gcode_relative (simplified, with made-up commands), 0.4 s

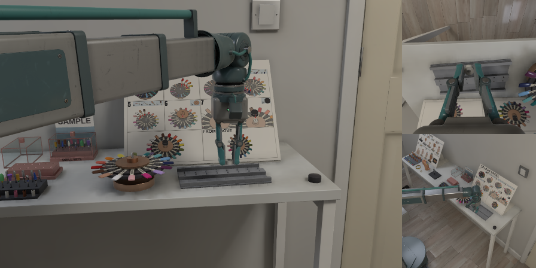R 591 -453 75, -1 0 -100, 0 100 0, 17. Base. Camera -156 -327 323, 96 -9 -25, -9 -100 -1

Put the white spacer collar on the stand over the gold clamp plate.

G91 G1 X25.1 Y94.0 Z25.5 A0.0 B0.0 C0.0 S11.5
